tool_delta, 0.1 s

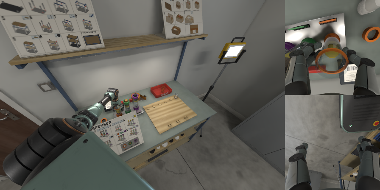R 241 1058 -225, 11 99 9, -79 4 61, 126, tips 0 -75 146, 12 74 147, -12 74 147. L -238 745 573, 0 100 0, -97 0 -24, 52, tips 0 35 145, 12 -34 146, -12 -34 146. Base. Head 35 43. Camera 1699, 0 69 73, 100 0 0

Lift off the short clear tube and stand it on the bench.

R500500500i500500500 L500499499500500507501t500500500i500500500m500500500 B500500500 E499500
